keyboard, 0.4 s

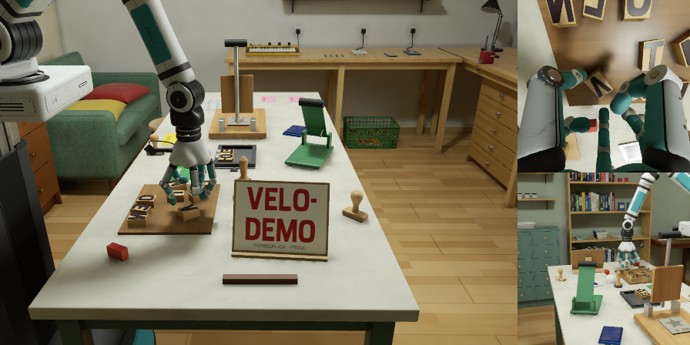R -167 492 981, 0 100 0, 84 0 55, 50, tips 0 -53 147, 25 -8 109, 13 18 146, -13 18 147, -25 -8 108. Base. Camera 558, 0 40 91, 100 0 0

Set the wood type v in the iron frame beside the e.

> f3
